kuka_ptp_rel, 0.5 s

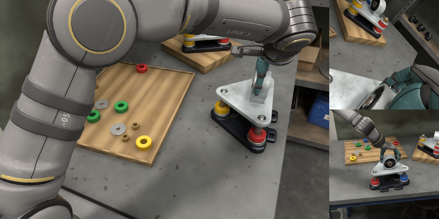R joints 11 35 -33 80 57 54 -69, 553 -226 140, 0 4 -100, 99 11 0, 61, tips 16 2 106, 20 76 107, 2 76 106. Torso joints 531. Base. Camera 12 -246 516, 66 34 -67, 41 -91 -6

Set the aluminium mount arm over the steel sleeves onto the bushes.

PTP_REL {A1 0.00, A2 0.10, A3 0.20, A4 0.32, A5 0.20, A6 -0.39, A7 -0.30}
GRIP(46.2)
